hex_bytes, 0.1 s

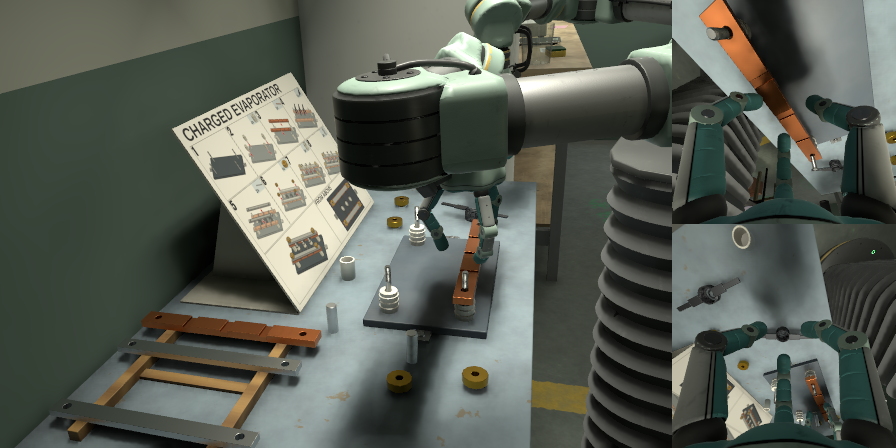R 254 323 1040, 0 100 1, 34 0 -94, 45, tips 0 -30 146, 26 15 147, -26 15 146. L 159 365 755, 3 100 3, -96 2 29, 57, tips 0 36 146, 33 -16 146, -32 -18 146. Base. Camera 1289, -3 39 92, 100 8 0

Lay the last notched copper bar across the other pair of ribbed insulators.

800800800800800800AE980080080080080080080080080080080080080080080098F800800800800800800800800800800800800
